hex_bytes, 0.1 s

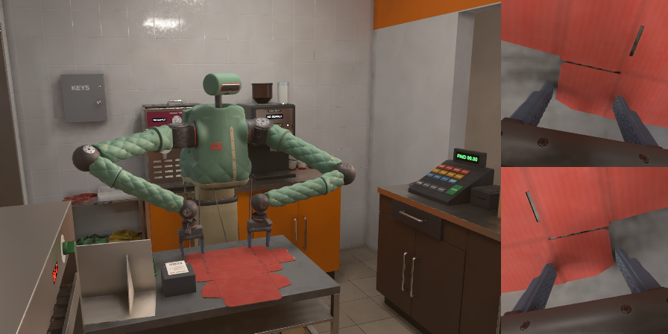R -283 756 1810, 5 100 2, -96 6 -27, 80. L 23 757 1895, -5 100 -1, -96 -5 -27, 80. Base. Camera 775, 0 19 98, 100 2 0

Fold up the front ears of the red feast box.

7FC80280880080080045D7FB80180580080080045D800800800
